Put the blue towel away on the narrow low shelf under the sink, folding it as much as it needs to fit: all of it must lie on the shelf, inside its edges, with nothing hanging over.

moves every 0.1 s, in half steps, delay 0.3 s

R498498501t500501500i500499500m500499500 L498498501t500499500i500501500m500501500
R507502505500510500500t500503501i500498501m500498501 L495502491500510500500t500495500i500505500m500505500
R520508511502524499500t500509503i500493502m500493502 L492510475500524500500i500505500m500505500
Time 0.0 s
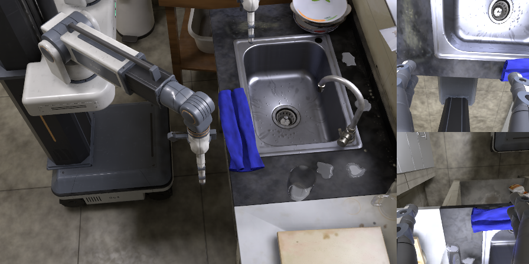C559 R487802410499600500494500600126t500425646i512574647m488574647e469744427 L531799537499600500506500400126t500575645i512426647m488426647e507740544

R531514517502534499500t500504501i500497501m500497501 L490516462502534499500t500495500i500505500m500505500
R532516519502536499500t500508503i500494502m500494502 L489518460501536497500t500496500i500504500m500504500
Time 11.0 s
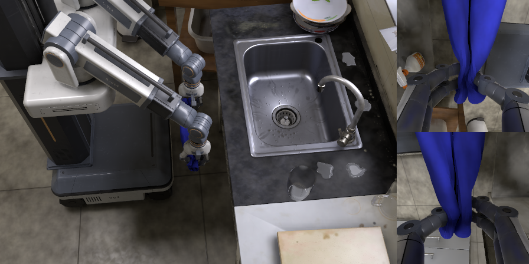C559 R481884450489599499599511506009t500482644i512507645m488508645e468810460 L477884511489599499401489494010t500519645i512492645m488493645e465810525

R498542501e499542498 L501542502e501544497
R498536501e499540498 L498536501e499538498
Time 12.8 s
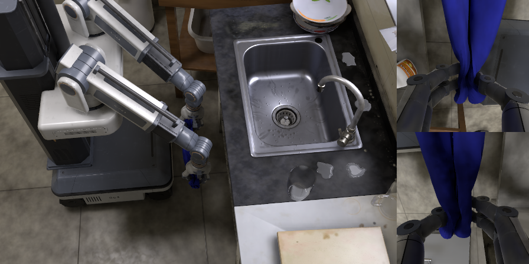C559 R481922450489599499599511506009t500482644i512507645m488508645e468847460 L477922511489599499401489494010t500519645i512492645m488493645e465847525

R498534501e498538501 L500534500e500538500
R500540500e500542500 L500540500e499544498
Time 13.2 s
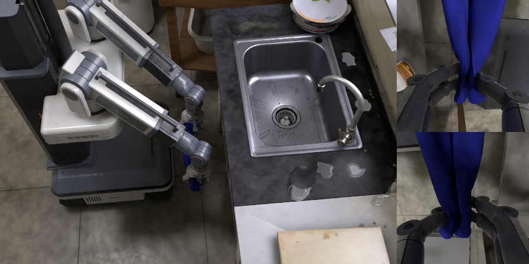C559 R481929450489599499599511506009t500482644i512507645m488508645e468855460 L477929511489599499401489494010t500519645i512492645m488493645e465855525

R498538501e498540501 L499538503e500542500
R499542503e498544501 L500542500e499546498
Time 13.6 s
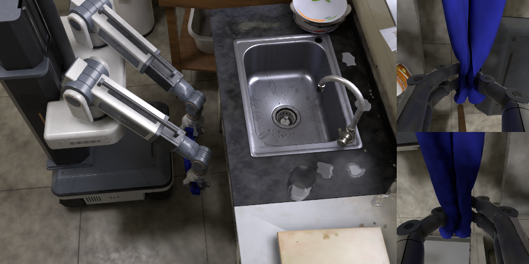C559 R481938450489599499599511506009t500482644i512507645m488508645e468863460 L477938511489599499401489494010t500519645i512492645m488493645e465863525

R500536500e499538498 L498536501e500540500
R498538501e497540499 L498538501e497542499
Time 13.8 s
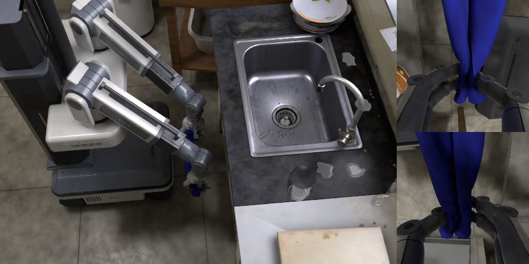C559 R481943450489599499599511506009t500482644i512507645m488508645e468868460 L477942511489599499401489494010t500519645i512492645m488493645e465868525

R498538501e497540499 L500538500e499542498
R500538500e499540498 L500538500e499542498
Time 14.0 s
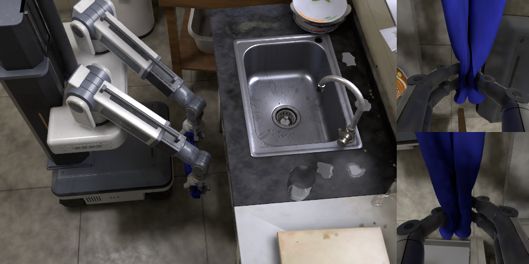C559 R481947450489599499599511506009t500482644i512507645m488508645e468872460 L477947511489599499401489494010t500519645i512492645m488493645e465872525

R500536500e499538498 L500536500e500540500
R500532500e499536498 L500534500e500536500
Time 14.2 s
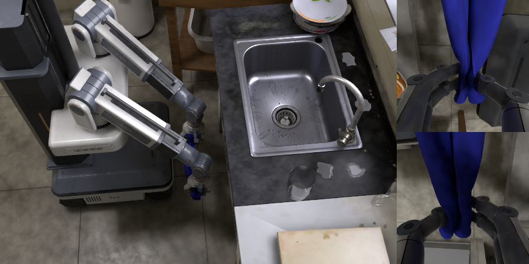C559 R481951450489599499599511506009t500482644i512507645m488508645e468877460 L477951511489599499401489494010t500519645i512492645m488493645e465877525

R498530501e497534499 L500532500e500534500
R500530500e497534499 L498530501e498534501
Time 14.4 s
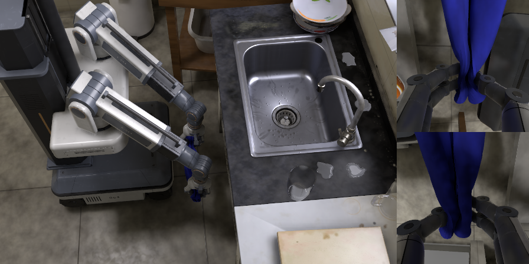C559 R481956450489599499599511506009t500482644i512507645m488508645e468881460 L477955511489599499401489494010t500519645i512492645m488493645e465881525

R500528500e499532498 L499528503e498532501
R500534500e499538498 L501536502e500538500
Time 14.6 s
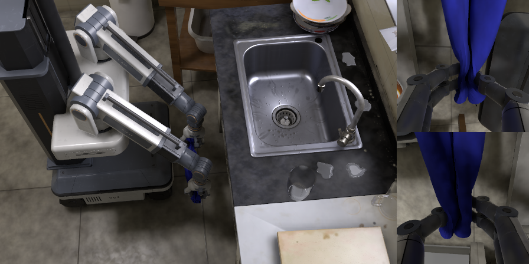C559 R481959450489599499599511506009t500482644i512507645m488508645e468885460 L477959511489599499401489494010t500519645i512492645m488493645e465885525

R498536501e497538499 L500536500e502540499
R500538500e500542500 L500538500e499540498
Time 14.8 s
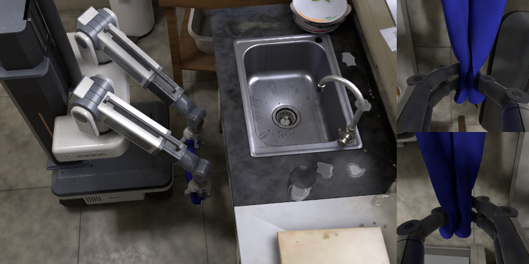C559 R481963450489599499599511506009t500482644i512507645m488508645e468888460 L477962511489599499401489494010t500519645i512492645m488493645e465888525

R500540500e500544500 L500540500e499542498
R500540500e500542500 L500540500e499544498
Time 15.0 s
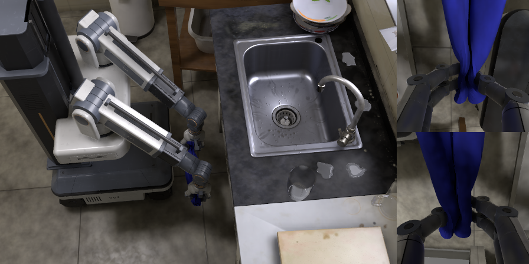C559 R481967450489599499599511506009t500482644i512507645m488508645e468892460 L477966511489599499401489494010t500519645i512492645m488493645e465892525

R500536500e497538499 L498536501e499540498
R500528500e497532499 L498528501e499532498
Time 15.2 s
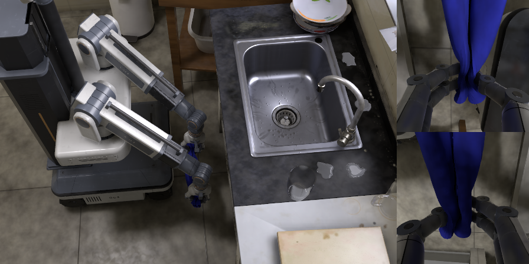C559 R481971450489599499599511506009t500482644i512507645m488508645e468896460 L477971511489599499401489494010t500519645i512492645m488493645e465896525

R500522500e498526501 L500522500e499526498
R498514501e498518501 L500516500e499520498
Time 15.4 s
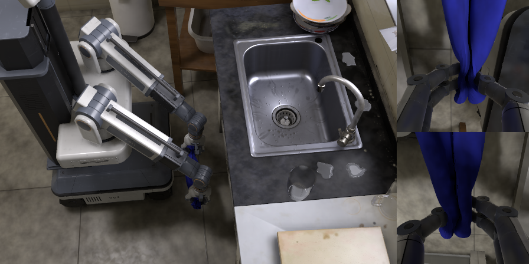C559 R481975450489599499599511506009t500482644i512507645m488508645e468901460 L477975511489599499401489494010t500519645i512492645m488493645e465901525

R500508500 L500508500
hold
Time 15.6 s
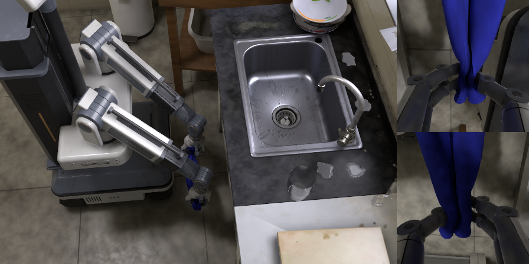C559 R481978450489599499599511506009t500482644i512507645m488508645e468904460 L477978511489599499401489494010t500519645i512492645m488493645e465904525

hold
hold
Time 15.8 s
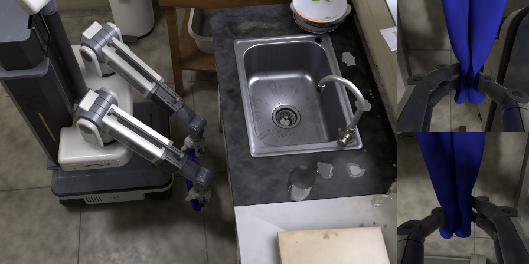C559 R481980450489599499599511506009t500482644i512507645m488508645e468906460 L477980511489599499401489494010t500519645i512492645m488493645e465906525

hold
R537502504500500488500 L537504504500500488500
